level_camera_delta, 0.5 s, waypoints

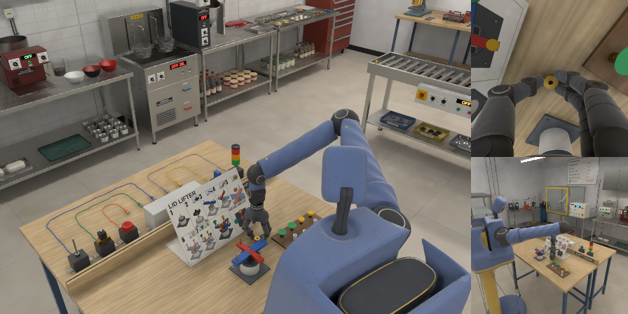R 91 1349 1434, 2 100 -1, 94 -2 -35, 18, tips 0 -22 176, 15 18 178, -15 20 178. Base. Camera 1372, 0 53 85, 100 1 0

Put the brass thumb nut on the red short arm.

R501480498502495501484t500509497i500493498m500493498 B500500500
